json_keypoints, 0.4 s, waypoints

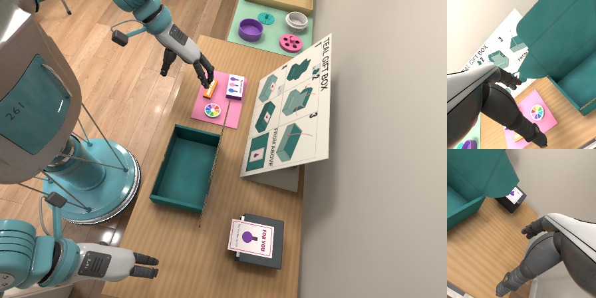R 495 -280 148, 0 0 -100, 100 0 0, 96, tips 15 -12 123, 21 106 124, 4 106 125. L 495 162 220, 0 0 -100, -100 0 0, 96, tips 15 12 123, 21 -106 124, 4 -106 125. Base. Camera 631 -239 691, 1 43 -90, 97 21 12
{"right": {"points": [494.9, -279.5, 268.3, 436.9, -279.6, 148.3, 552.9, -279.5, 148.3], "thumb": [15.0, -12.0, 123.1], "index": [21.2, 105.6, 124.3], "middle": [4.0, 106.3, 125.3]}, "left": {"points": [495.0, 162.1, 339.8, 437.0, 162.0, 219.8, 553.0, 162.0, 219.8], "thumb": [15.2, 12.0, 123.1], "index": [21.2, -105.7, 124.2], "middle": [4.1, -106.2, 125.3]}, "base": [0.0, 0.0, 0.000]}

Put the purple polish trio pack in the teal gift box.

{"right": {"points": [495.3, -279.5, 268.0, 437.2, -279.5, 148.1, 553.2, -279.5, 148.0]}, "left": {"points": [500.3, 169.3, 335.1, 442.3, 168.9, 215.1, 558.3, 169.5, 215.1], "thumb": [15.2, 11.0, 123.6], "index": [21.2, -104.7, 124.7], "middle": [4.1, -104.7, 125.3]}, "base": [-0.2, -0.2, 0.000]}
